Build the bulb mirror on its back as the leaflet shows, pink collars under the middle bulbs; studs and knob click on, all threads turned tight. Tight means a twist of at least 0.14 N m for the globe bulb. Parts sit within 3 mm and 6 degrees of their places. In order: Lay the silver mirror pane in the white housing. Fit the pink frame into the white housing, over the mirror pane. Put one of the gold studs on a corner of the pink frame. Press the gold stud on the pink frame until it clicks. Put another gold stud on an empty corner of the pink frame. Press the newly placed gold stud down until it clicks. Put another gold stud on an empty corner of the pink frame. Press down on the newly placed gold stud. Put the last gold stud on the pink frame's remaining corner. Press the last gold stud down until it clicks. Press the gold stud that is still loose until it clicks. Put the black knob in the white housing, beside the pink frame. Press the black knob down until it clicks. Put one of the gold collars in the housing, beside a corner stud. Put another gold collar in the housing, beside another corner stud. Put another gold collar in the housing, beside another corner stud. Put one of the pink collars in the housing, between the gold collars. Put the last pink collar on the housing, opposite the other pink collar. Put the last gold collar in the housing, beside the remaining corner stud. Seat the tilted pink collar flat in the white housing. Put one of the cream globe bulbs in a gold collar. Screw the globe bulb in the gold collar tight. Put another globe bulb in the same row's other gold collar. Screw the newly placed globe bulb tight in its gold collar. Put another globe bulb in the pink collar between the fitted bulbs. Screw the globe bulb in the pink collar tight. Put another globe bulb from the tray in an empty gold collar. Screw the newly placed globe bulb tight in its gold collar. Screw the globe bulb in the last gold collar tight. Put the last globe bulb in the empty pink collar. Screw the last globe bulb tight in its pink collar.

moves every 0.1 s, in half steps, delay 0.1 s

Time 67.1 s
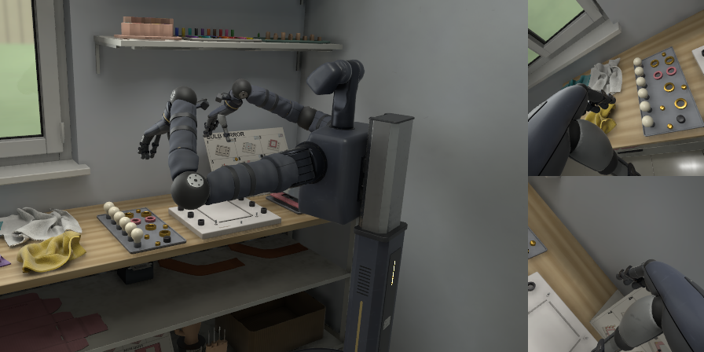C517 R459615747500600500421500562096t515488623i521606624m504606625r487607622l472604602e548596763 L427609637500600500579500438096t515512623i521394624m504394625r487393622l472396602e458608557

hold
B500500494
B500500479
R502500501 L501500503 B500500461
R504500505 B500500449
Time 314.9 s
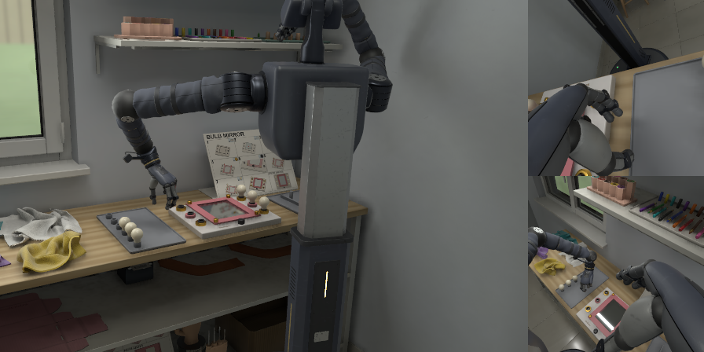C517 R525516703474587458415500553096t515488623i521606624m504606625r487607622l472604602e601535744 L415666693495600503411494546048t515485624i524422625m506422625r490460566l479461559e399571642

L413500442499462494500
L417500444499464494500
L431506453498470496500
L453516469499480497500
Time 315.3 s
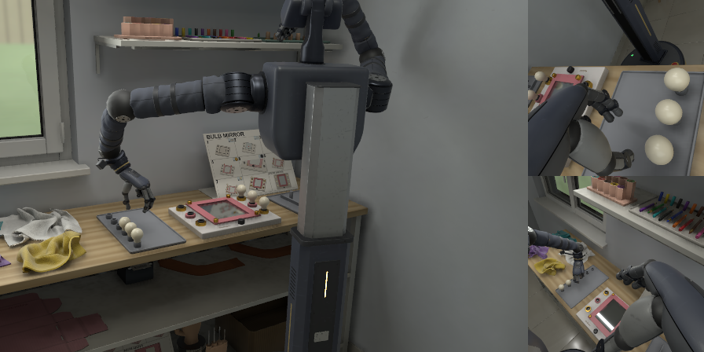C517 R525516703474587458415500553096t515488623i521606624m504606625r487607622l472604602e601535744 L394666679499600501401499515048t515485624i524422625m506422625r490460566l479461559e399570632

L476518485500490500500
L491510495
L500502500500500500500
hold
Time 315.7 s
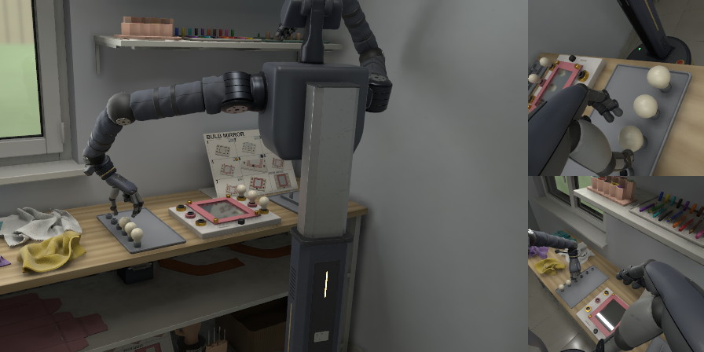C517 R525516703474587458415500553096t515488623i521606624m504606625r487607622l472604602e601535744 L387669675500600500400500505048t515485624i524422625m506422625r490460566l479461559e399572632

L500500500
hold
hold
L499512502
L496526502
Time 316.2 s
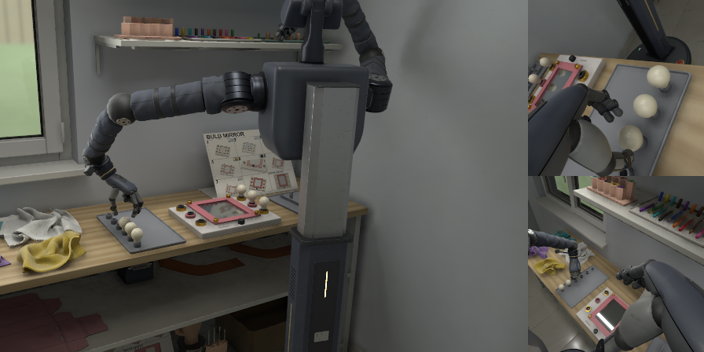C517 R525516703474587458415500553096t515488623i521606624m504606625r487607622l472604602e601535744 L387669675500600500400500505048t515485624i524422625m506422625r490460566l479461559e399572632

L496532502
L499530502t500496500i499504500m500504500
L500524500t500495500i499505500m500505500
L500514500t500495500m500505500
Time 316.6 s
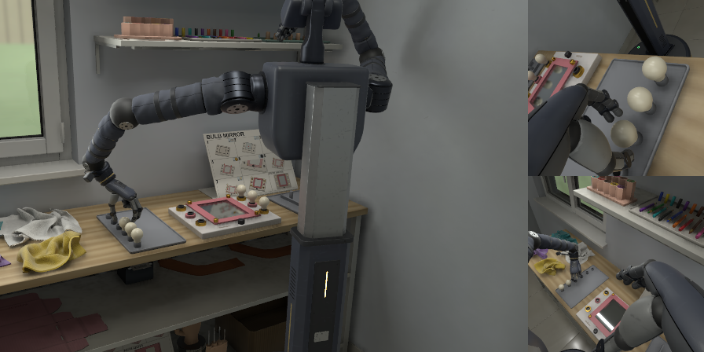C517 R525516703474587458415500553096t515488623i521606624m504606625r487607622l472604602e601535744 L386675675500600500400500505047t515485624i524422625m506422625r490460566l479461559e400577636

L500506500t500496500i500504500m500505500
Lt500496500i500504500m500505500
Lt500496500i500504500
L500496500t500496499i500502500m500502499
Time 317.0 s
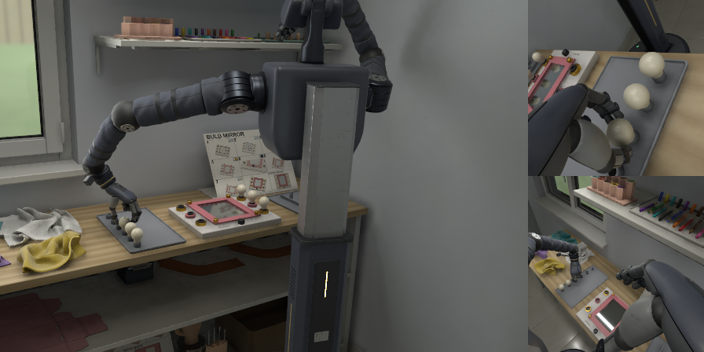C517 R525516703474587458415500553096t515488623i521606624m504606625r487607622l472604602e601535744 L386677675500600500400500505036t515479624i523428625m506429625r490460566l479461559e401578637

L500480500t501482496i499507498m500508497r500499498l500499499
L504464500t502470490i499514496m500514494r500500497l501500497
L527452505500494500500t503468489i498516496m500516494r500500497l501500497
L554450512500490500500t503469489i498517496m499517494r500500497l501499497
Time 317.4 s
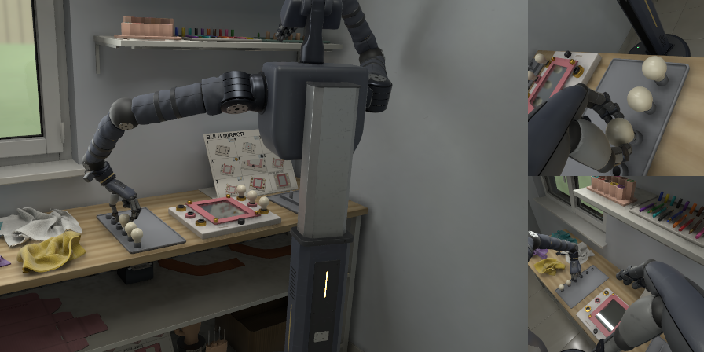C517 R524516703474587458415500553096t515488623i521606624m504606625r487607622l472604602e601535744 L386674675500600500400500505030t515476624i524430625m506431625r490460564l479461558e400575635

L577468519500486500500t503471490i498516496m499516495r500500497l501500498e495464462
L592490526500482500500t502474491i498514496m500514495r500500497l500500498e497476477
L598500527498482499500t502479494i499511497m500511496r500500497l500500498
L599500526501482498500t501484496i499508498m500508497l500500498
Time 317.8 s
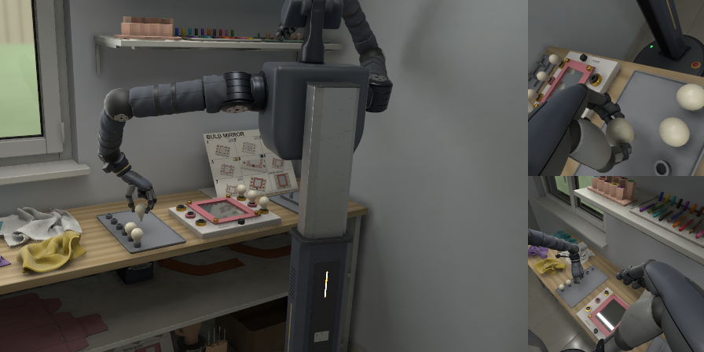C517 R525516703474587458415500553096t515488623i521606624m504606625r487607622l472604602e601535744 L399667679499600500400499496029t516475624i524431625m506432625r490460561l479461555e399568627

L598500525501482498500t501488497i499506498m500506498r500499498l500499498
L599498523501482498500t500491498i499505499m500505499
L599498526501482498500t500492499i499504499m500504499l500499499
L598500525500480500500t501487497i499506499m500506498r499499499l500499499
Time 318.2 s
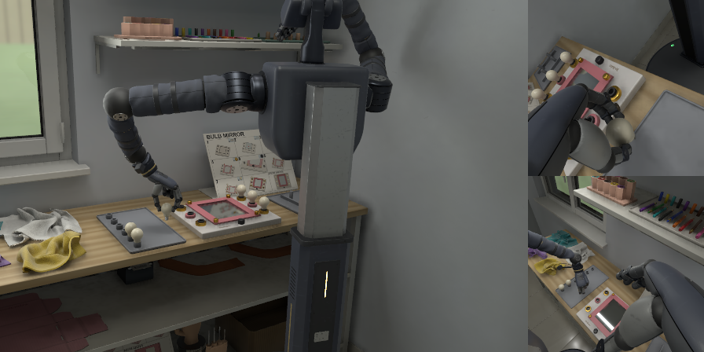C517 R525516703474587458415500553096t515488623i521606624m504606625r487607622l472604602e601535744 L424667685500600500402500481031t516477624i524431625m506431625r491460558l479460552e399567625

L595500525500482500500t501482496i499509498m500509497
L590500522501484498500r500499499l500499499e499504525
L569500517501486498500t501481495i499510498m500510497r500498499e500506526
L547498512500490500500t501482496m500509497
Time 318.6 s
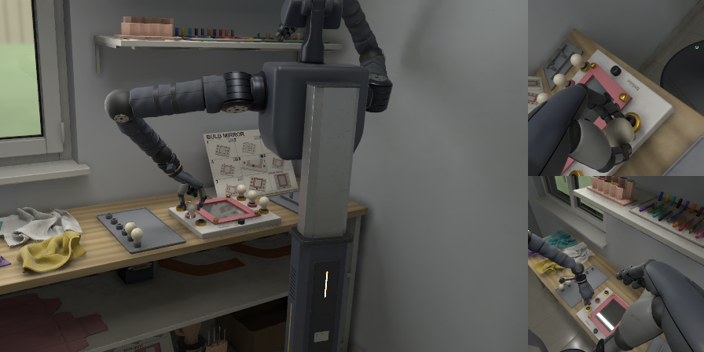C517 R525516703474587458415500553096t515488623i521606624m504606625r487607622l472604602e601535744 L442667690500600500405500469030t516476624i524431625m506431625r490459557l478459551e399569629

L523498505t501483496i499509498
L506498501t501484496
Lt501485497i499507499m500508498
Lt501486497m500507498
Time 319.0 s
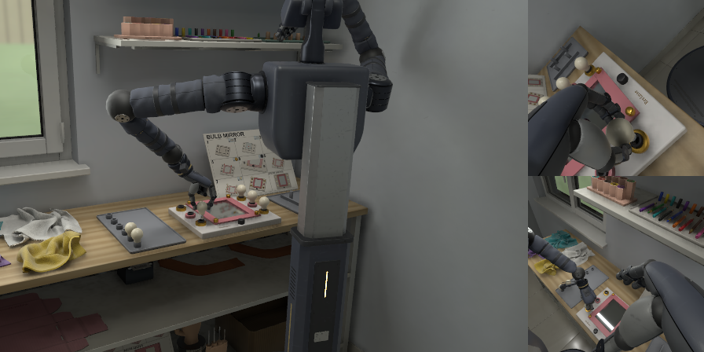C517 R525516703474587458415500553096t515488623i521606624m504606625r487607622l472604602e601535744 L451667692500600500407500464030t516476624i524431625m506432625r490457556l478458551e399570631

Lt501487497
L497504498t501489498i499506498m500506498
L495508497t500491498i499505498m500505498
L497510501t500492499i499504499m500504499
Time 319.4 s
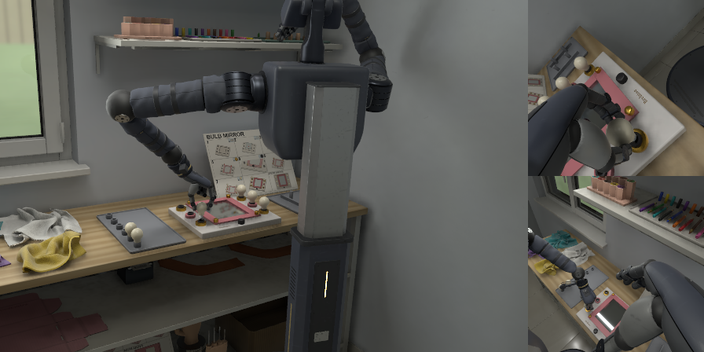C517 R525516703474587458415500553096t515488623i521606624m504606625r487607622l472604602e601535744 L451667692500600500407500464030t516477624i524431626m506432625r490457556l478458551e399570631

L500510504t500490498m500505499
L501512503t501486497i499507499m500506498
L502512501m500507498
L500508500t501487497i499507498
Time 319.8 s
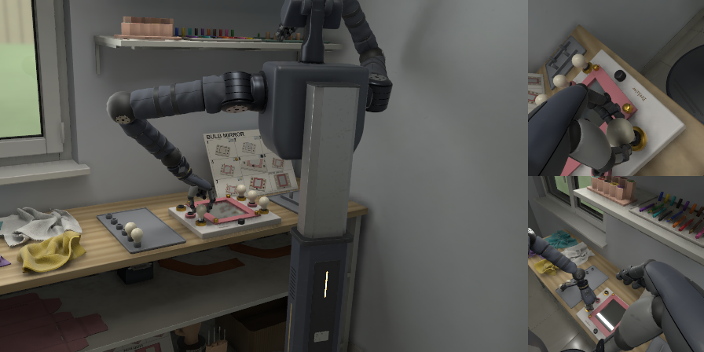C517 R525516703474587458415500553096t515488623i521606624m504606625r487607622l472604602e601535744 L450670692500600500407500464030t516477624i524431625m506432625r490457556l478458551e399571632

Lt501490498m500505499
Lt500494499i499505499
L500500500t500497500i499503500m500500501
L500500500500508500500t500499500i499502500m500499500r500501501l501501501
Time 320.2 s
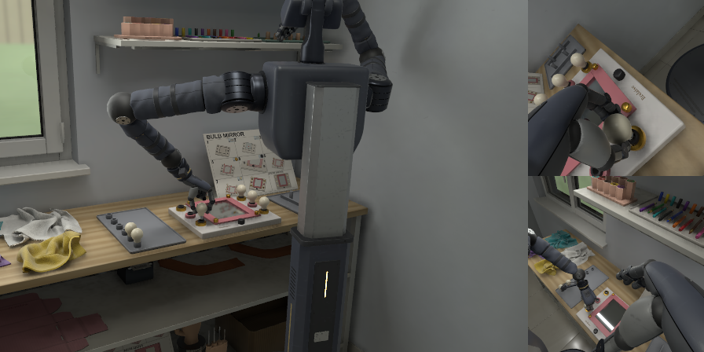C517 R525516703474587458415500553096t515488623i521606624m504606625r487607622l472604602e601535744 L450670692500600500407500464023t515473624i524433625m506436625r490457556l478458551e399572633

L500500500500548500500t501500500m500499500r500501503l501501503
L500500500500590500500i500502500r500501504e507520561
L500500500500608500500t501500500i500501500r500501504l500501503
L501500503500612500500r500501503l500501503e518520589
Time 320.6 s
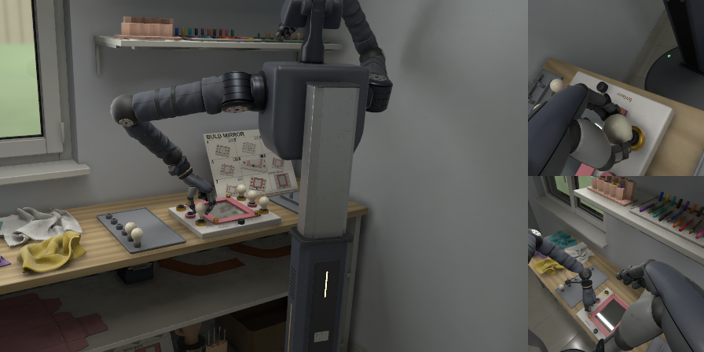C517 R525516703474587458415500553096t515488623i521606624m504606625r487607622l472604602e601535744 L450671692500600500400500498026t516474624i523432625m506435625r490458559l479459553e400574639

L502500501500614500500
L500500500499614502500t499499500i500502499r500500502l501500502e530512593
L500500500499614502500
L500498500499614502500i500501500r500500502e534500582
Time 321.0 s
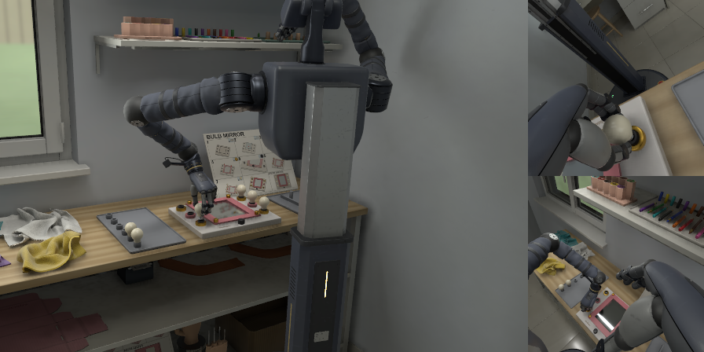C517 R525516703474587458415500553096t515488623i521606624m504606625r487607622l472604602e601535744 L450671692501600501441500581026t515475624i524433625m506435625r490459562l479460557e405578658

L500500500499612502500t500499500l500500501
L500500500499612502500
L501500498499614502500e530496554
L500500500502608501500
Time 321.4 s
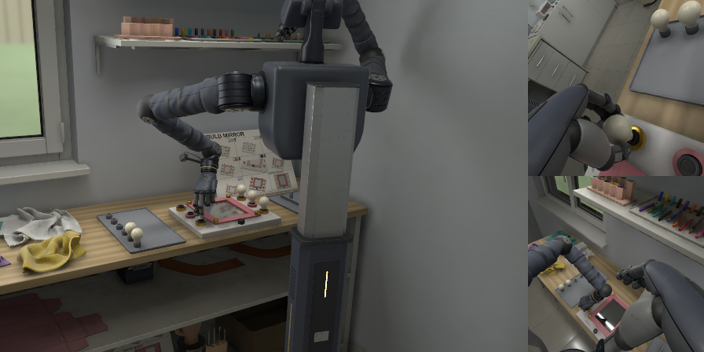C517 R525516703474587458415500553096t515488623i521606624m504606625r487607622l472604602e601535744 L450671692501600500523500597026t515475624i524432626m506435625r490459564l479460558e411578673

L500500500502574501500
L500500500499530502500t500501500i500499500m500499500
L500500500499468502500t500502500i500497500m500497500
L500500500500414500500t500504500i500496500m500496500e483504473
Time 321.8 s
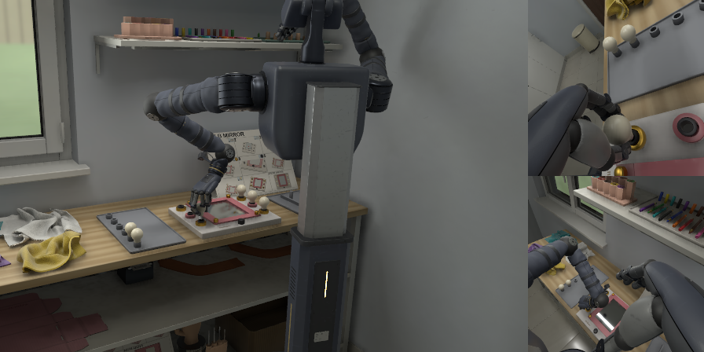C517 R525516703474587458415500553096t515488623i521606624m504606625r487607622l472604602e601535744 L451671692500600500560500580027t515475624i524432626m506434625r490459564l479460558e415577679

L500500500500390500500t500505500i500495500m500495500
L498500499500386500500t500506500i500495500m500493500r500500501l500500501
L499500497501388498500t500503500e468502438
L500500500501388498500r500501502
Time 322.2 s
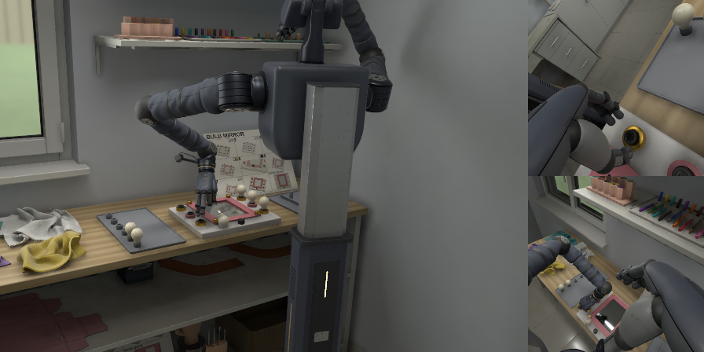C517 R525516703474587458415500553096t515488623i521606624m504606625r487607622l472604602e601535744 L450671692500600500483500599040t515481624i524426626m506427625r490459564l479460558e410578670

L500500500500386500500l500501501
L498500499500386500500e469490417
L499500497503388499500
L499500497503388499500t500495500i500505500m500504500
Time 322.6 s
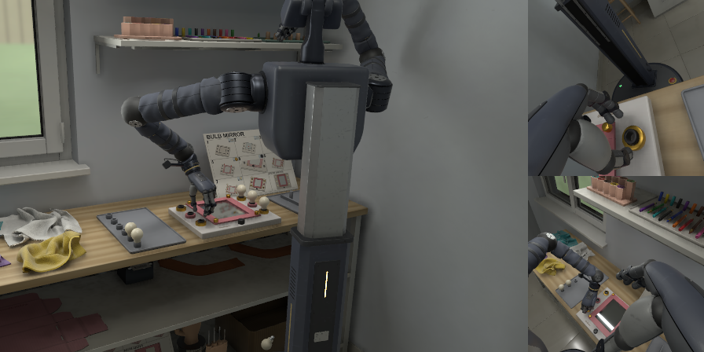C517 R525516703474587458415500553096t515488623i521606624m504606625r487607622l472604602e601535744 L450671692500600500414500552042t515482624i524425626m506425625r490460566l478461559e403577655

L501498498501386498500i500506500e482476411
L501498498501392498500t500495500i500506500m500504500
L501500498501424498500t500497500i500502500m500501500
Lt501486497i499507498m500506498r500499498l501499499
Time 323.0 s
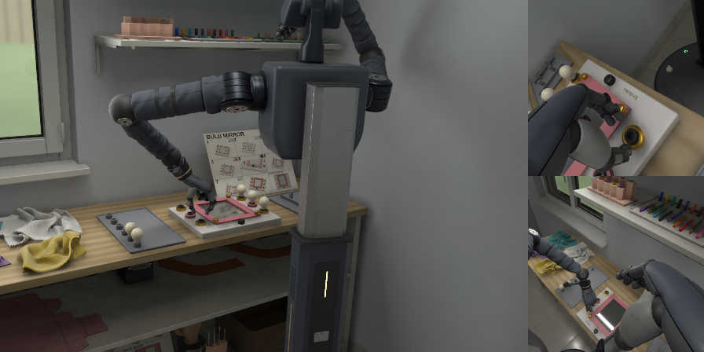C517 R525516703474587458415500553096t515488623i521606624m504606625r487607622l472604602e601535744 L450671692500600500403500475031t515477624i524431626m506429625r490460566l478461559e399573636

L502500501502532501500t500496499i500503499m500502500r500499500l501500500
L502500501502586501500t501489497i499506499m500506499r500500498l500500498
L501500503500608500500t500506501i501496501m500499501r500500501l500500501e513520583
L501500503498612499500
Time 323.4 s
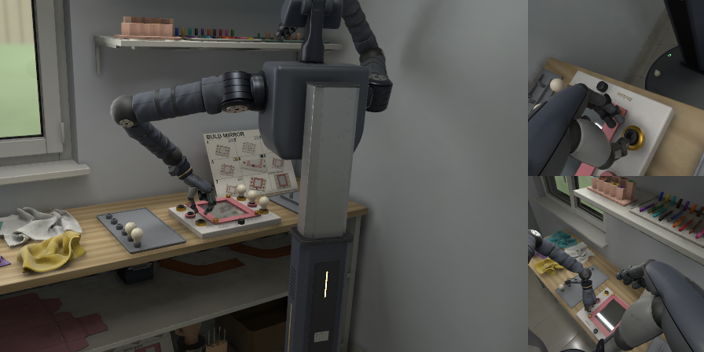C517 R525516703474587458415500553096t515488623i521606624m504606625r487607622l472604602e601535744 L450671692500600501400500498019t515469623i523435624m506433624r490459565l479461559e400574638

L500498500499614502500m500497501
L501500498499616502500e527510589
L500500500499616502500
L499500502499614502500
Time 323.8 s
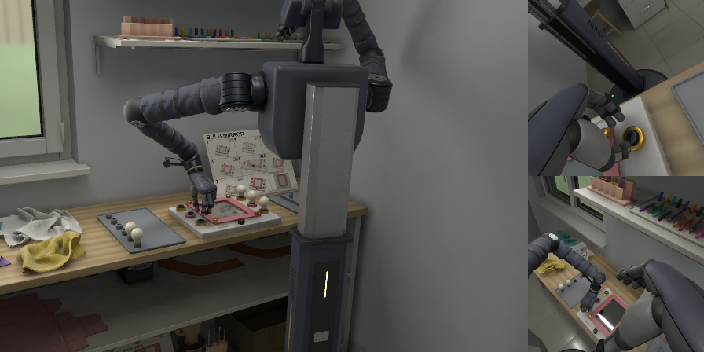C517 R525516703474587458415500553096t515488623i521606624m504606625r487607622l472604602e601535744 L450671692500600501441500581028t515474624i524431625m506431625r490459566l479461560e405578658

L502500501500614500500e533496572
L500500500500614500500
L500498500499614502500
L503500499499606502500t500505500i500495500m500495500
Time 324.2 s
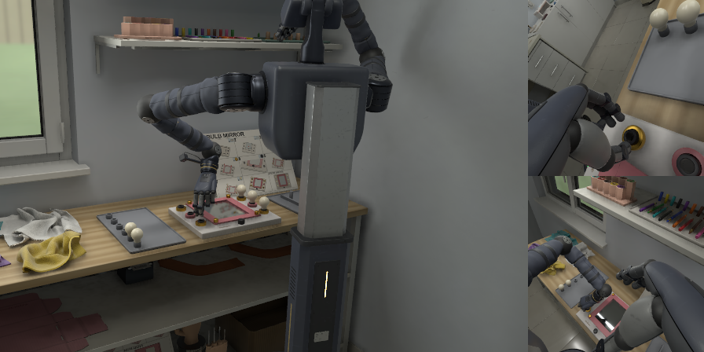C517 R525516703474587458415500553096t515488623i521606624m504606625r487607622l472604602e601535744 L450671692501600500523500597028t515474624i524431625m506431625r490459566l479461560e411578673

L502500501501574503500t500507500i500493500m500493500
L500500500502532501500
L498500499500468500500e496498495
L498500499500414500500
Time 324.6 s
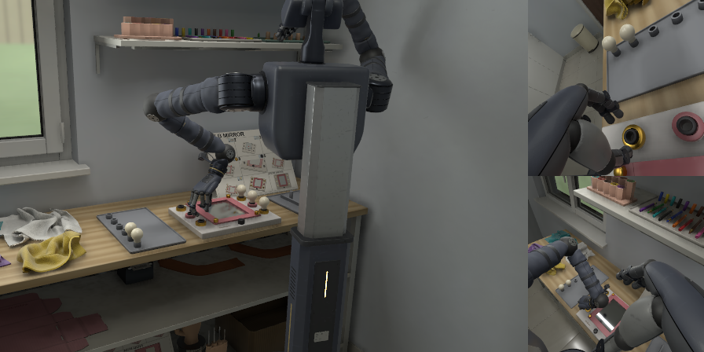C517 R525516703474587458415500553096t515488623i521606624m504606625r487607622l472604602e601535744 L451671692500600500560500580041t515481624i524425625m506425625r490459566l479461560e415577678

L500500500500390500500
L498500499500386500500
L498500499500388500500e468498441
L500500500501388498500
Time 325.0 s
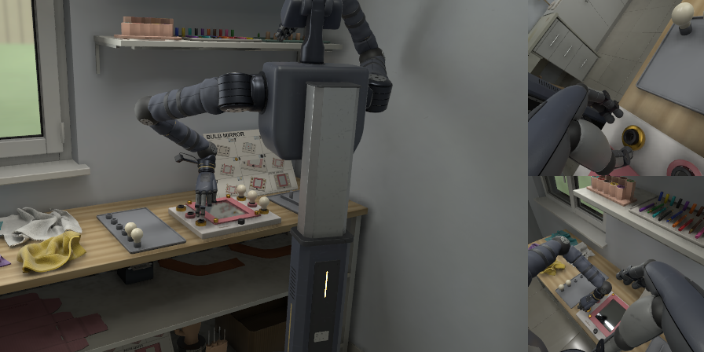C517 R525516703474587458415500553096t515488623i521606624m504606625r487607622l472604602e601535744 L450671692500600500494500600042t515481624i524424625m506424625r490459566l479461560e410579670

L500500500501388498500
L499500497501388498500e469490417
L499500497501388498500
L498500499500386500500t500496500i500504500m500504500
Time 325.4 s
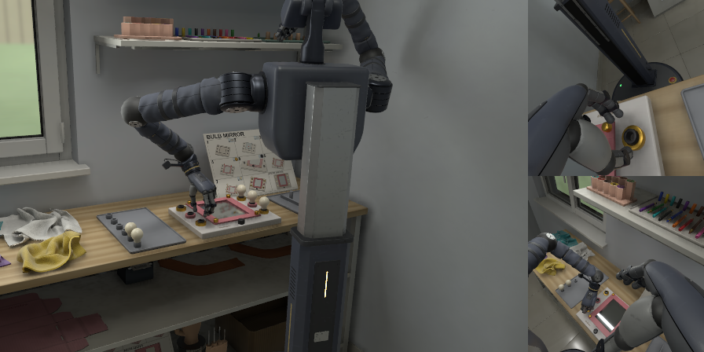C517 R525516703474587458415500553096t515488623i521606624m504606625r487607622l472604602e601535744 L450671692500600500415500552042t515481624i524424625m506424625r490459566l479461560e403578654

L501500498500386500500t500495500i500505500m500505500
L501498498503394499500i500505500e488476420
L501498498503426499500t500497500i500504500m500504500
Lt500497500i499502500m500502500
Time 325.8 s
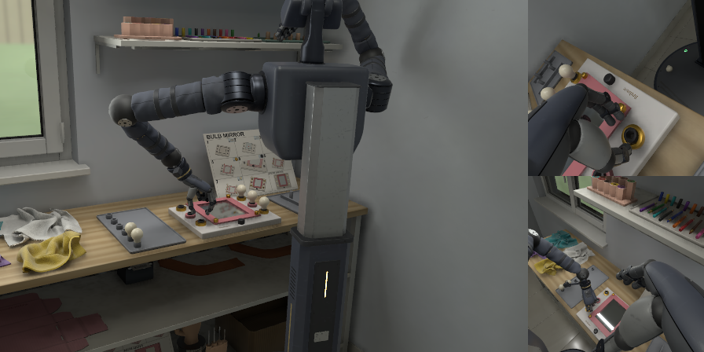C517 R525516703474587458415500553096t515488623i521606624m504606625r487607622l472604602e601535744 L450671692500600500402500481033t515477624i524429625m506429625r490459566l479461560e399574636

L503500499500532500500t501486497i499507498m500507498r500500498l500500498
L502500501500584500500t500499500i500502500m500501500r500501500l500501500e507518561
L501500503501610498500t501490498i499506499m500506499r500500498l500500498
L501500503500614500500t499507502i500497501m500497501r500500501l500500501
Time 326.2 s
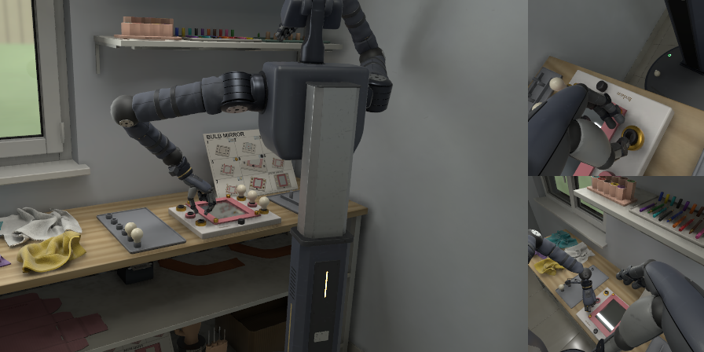C517 R525516703474587458415500553096t515488623i521606624m504606625r487607622l472604602e601535744 L450671692500600500400500508021t516470623i523434625m506434624r490460565l479461559e400574639

L502500501500614500500e523514592
L500500500500616500500i501496501
L500500500499616502500
L500500500499614502500e533504579
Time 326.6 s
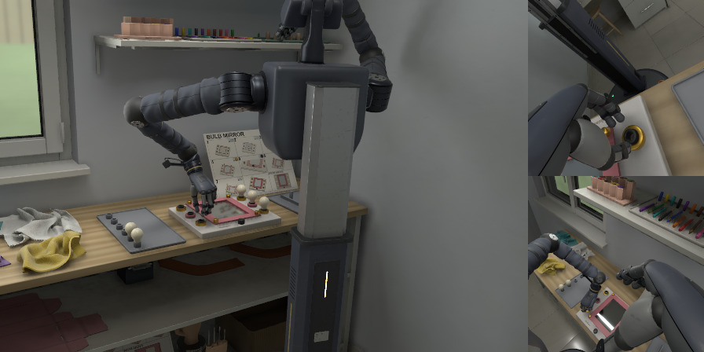C517 R525516703474587458415500553096t515488623i521606624m504606625r487607622l472604602e601535744 L450671692501600501432500574027t515474624i523432625m506432625r490460566l479461560e405578657

L500500500499614502500
L500500500499614502500
L503500499500614500500e531492557
L502498501500608500500t500503500i500496500m500496500
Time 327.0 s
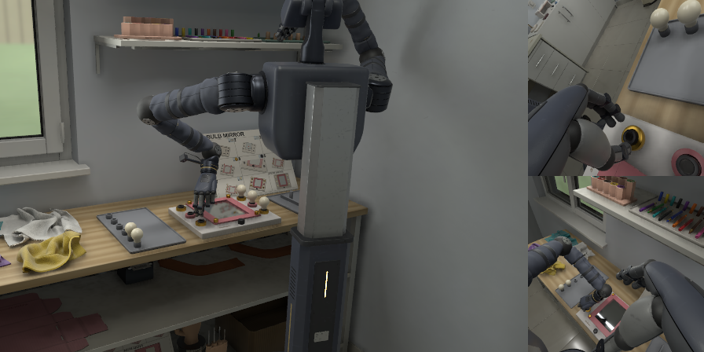C517 R525516703474587458415500553096t515488623i521606624m504606625r487607622l472604602e601535744 L450671692501600500522500597029t515475625i524432626m506431625r490460566l478461560e411579672

L500498500501576503500t500507500i500493500m500493500
L500500500501538503500t500506500
L500500500500514500500
L500500500500504500500
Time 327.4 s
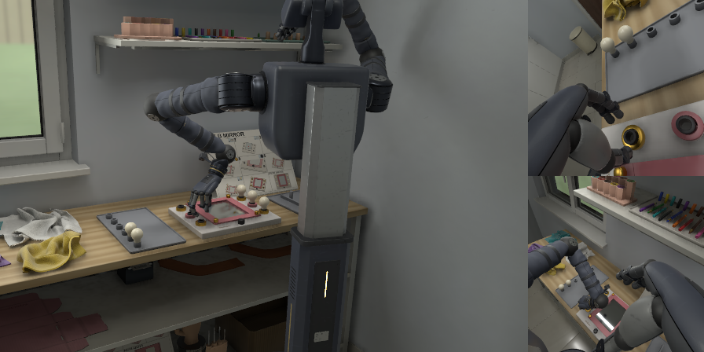C517 R525516703474587458415500553096t515488623i521606624m504606625r487607622l472604602e601535744 L451671692500600500565500576041t515481625i524425626m506425625r490460566l478461560e415577679

hold
hold
L490488494500486500500t500503500i500497500m500497500
L474478484500470500500
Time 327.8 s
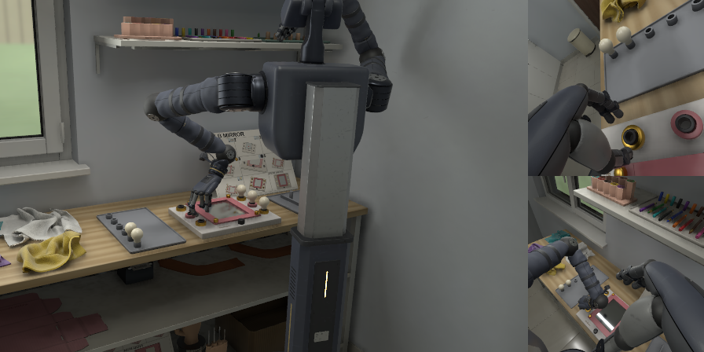C517 R525516703474587458415500553096t515488623i521606624m504606625r487607622l472604602e601535744 L450671692500600500565500576042t515482625i524425626m506424625r490460566l478461560e415577679

L453484473500448500500
L435496465500426500500
L425500461500414500500
L424500460500412500500e461480410
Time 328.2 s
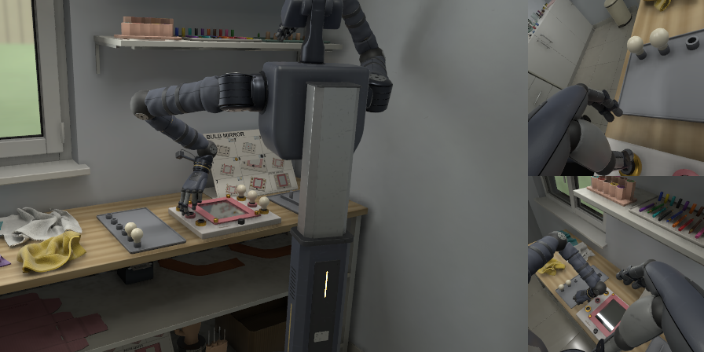C517 R525516703474587458415500553096t515488623i521606624m504606625r487607622l472604602e601535744 L439668686500600500525500597047t515484625i524422626m506421625r490460566l478461560e407574667

L426500459501414498500e468482410
L426500459501414498500e475482412
L425500458500412500500
L424498460500412500500
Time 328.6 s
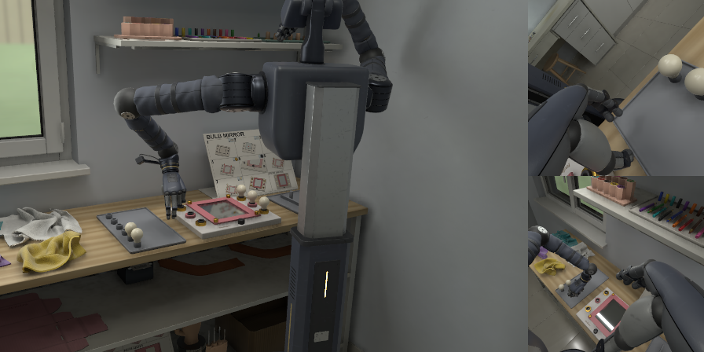C517 R525516703474587458415500553096t515488623i521606624m504606625r487607622l472604602e601535744 L422668677500600500459500591047t515484625i524422626m506421625r490460566l478461560e400570647

L425500461500414500500
L426500459500414500500
L426500459500416500500
L431500463500420500500
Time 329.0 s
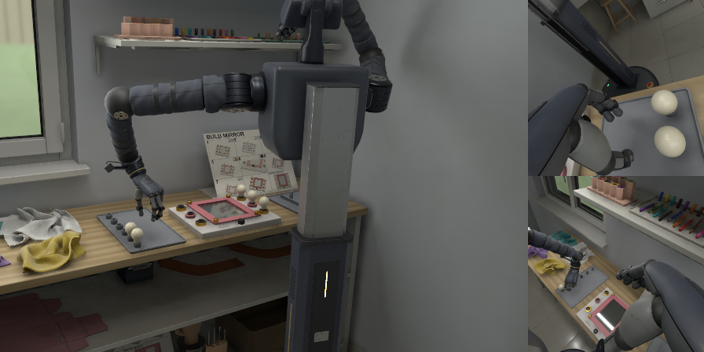C517 R525516703474587458415500553096t515488623i521606624m504606625r487607622l472604602e601535744 L408668669500600500415500553047t515484625i524422626m506421625r490460566l478461560e398567630

L447504472500438500500
L464506482502458501500
L482504491502480501500
hold
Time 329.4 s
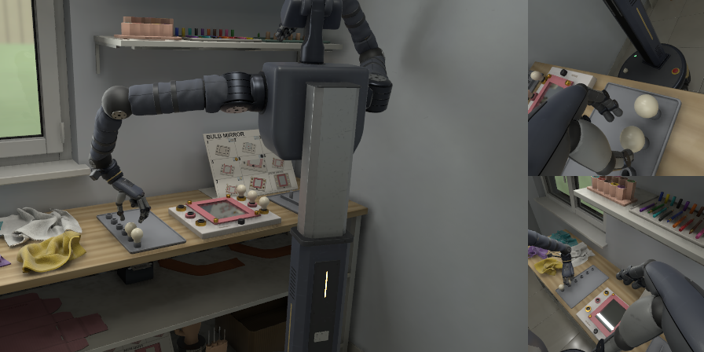C517 R525516703474587458415500553096t515488623i521606624m504606625r487607622l472604602e601535744 L395669663500600500400500505047t515484625i524422626m506421625r490460566l478461560e399566622

L500500500500500500500
hold
hold
L503500499
hold
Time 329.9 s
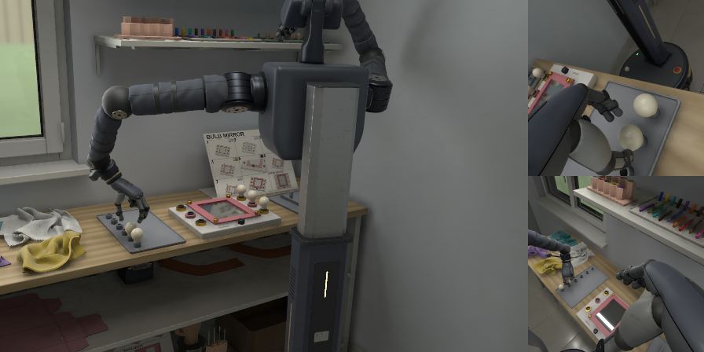C517 R525516703474587458415500553096t515488623i521606624m504606625r487607622l472604602e601535744 L395669663500600501400500505047t515484625i524422626m506421625r490460566l478461560e399566621

L500506500
L500520500
L500530500
L499532502e498512529
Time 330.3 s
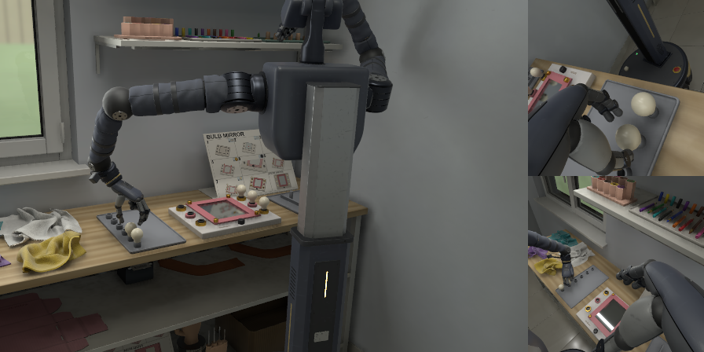C517 R525516703474587458415500553096t515488623i521606624m504606625r487607622l472604602e601535744 L395671663500600500400500505047t515484625i524422626m506421625r490460566l478461560e399567623

L498526499t500494500i500505500m500508500e499510525
L499516502m500510500e501510510
L500510500t500494500i500505500m500505500e500508507
L500504500t500495500i500506500m500504500e500504504
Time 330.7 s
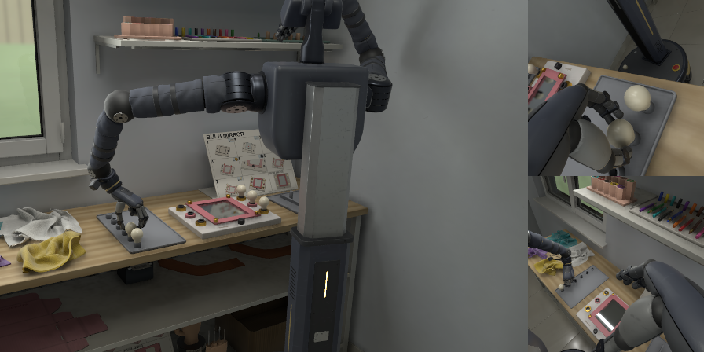C517 R525516703474587458415500553096t515488623i521606624m504606625r487607622l472604602e601535744 L395677663500600500400500505037t515480625i524426626m506429625r490460566l478461560e399569627

Lt501495499i500503499m500502499
L501500498t501487497i499506499m500507498r500500497l501500498
L501488498t502479494i499508498m499510497
L501466498t502479494i499510498m499510497r500500497l501500497
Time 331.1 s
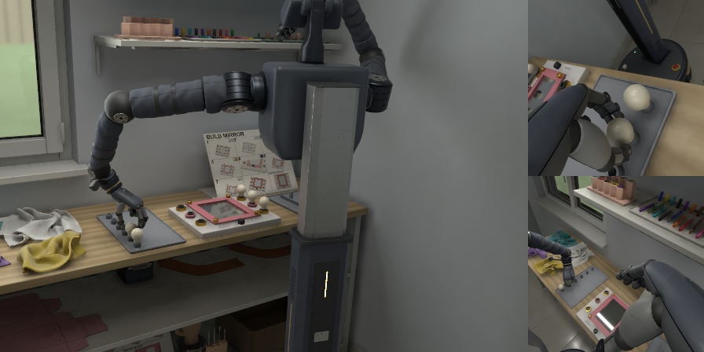C517 R525516703474587458415500553096t515488623i521606624m504606625r487607622l472604602e601535744 L395677663500600500400500505031t515476624i524429625m506430625r490460564l479461559e399570627

L518452509500496500500t501478494i499512497m500512496r500500497l501500497
L548450525500490500500t501480494m500512496
L575462539500484500500t501481495r500500497l500500498
L591482547498480499500t501481495i498510498m500510497r500500497l500500498
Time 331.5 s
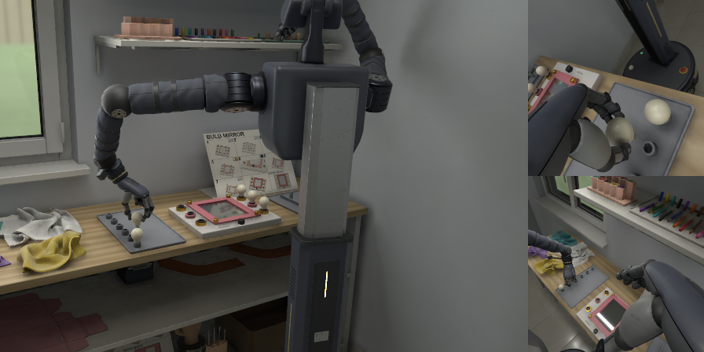C517 R525516703474587458415500553096t515488623i521606624m504606625r487607622l472604602e601535744 L401668666500600501400500500029t515475624i524430625m506431625r491460561l480461555e399565621

L598498551498480499500t501482495i498509498l500500498
L600502552500480500500r499499497l500499498
L600500552501478498500l500499498
L601498550501478498500t501483496e497504528
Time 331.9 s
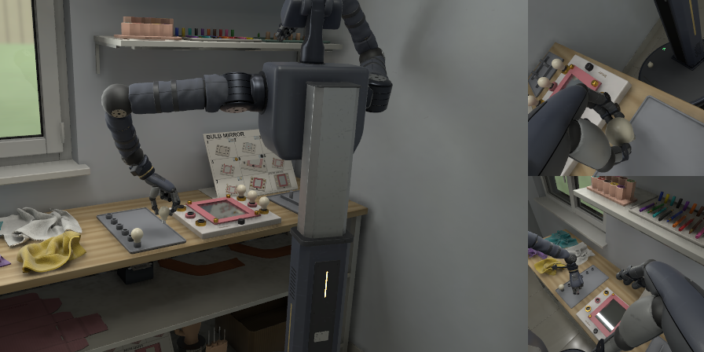C517 R525516703474587458415500553096t515488623i521606624m504606625r487607622l472604602e601535744 L423667677500600500401499484030t515475624i524430625m507431625r490460558l479460553e399564620

L599498549500478500500e497506536
L596498550502480501500t500484496i499508498m499509497r500498499l500499499
L584500542501482498500t500485496
L563500532501486498500m500508498
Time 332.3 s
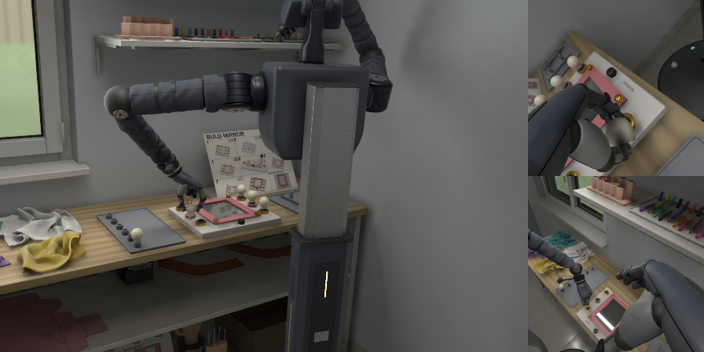C517 R525516703474587458415500553096t515488623i521606624m504606625r487607622l472604602e601535744 L444667688499600500405500469030t515476624i524430625m506431625r490458556l478459551e398566628

L538500519500492500500i499507499l500499500
L515498507500496500500
hold
hold
